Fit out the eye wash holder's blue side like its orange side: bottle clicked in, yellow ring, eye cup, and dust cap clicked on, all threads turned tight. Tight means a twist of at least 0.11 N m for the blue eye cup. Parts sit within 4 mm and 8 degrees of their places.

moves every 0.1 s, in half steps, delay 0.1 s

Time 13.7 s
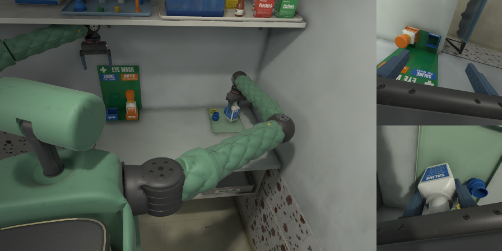C539 R582717561500600500414500449053e598650434 L394650533500600500402500481110e303616446

R495386491 L458510402
R490388487 L459514401e438514462
R476396480500502500500 L461516401e438512457
R458404472500504500500 L459516401
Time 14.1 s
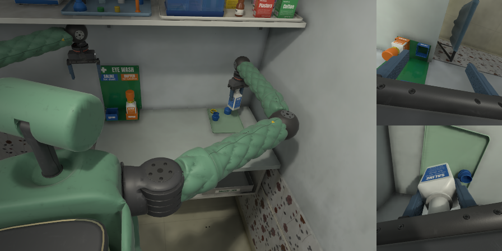C539 R580696559500600500414500449053e599646433 L386653515500600501402500481110e290617438

R439418464500506500500 L459518401
R425428462499506502500 L459514401
R412440461499506502500 L458514398
R407450463500506500500 L457514400e449514447
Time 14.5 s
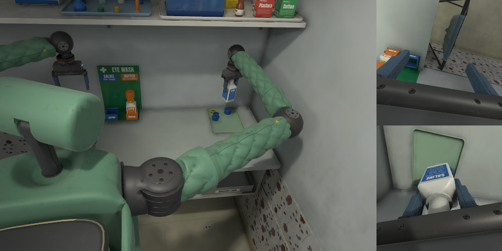C539 R564678551500600500411500453053e601641430 L376657492500600501402500481110e271621422

R403458463500506500500 L459514401e449510442
R400462464500506500500 L460514399
R397468465500506500500e478492530 L461514401
R394472468499506502500e473488536 L462514409
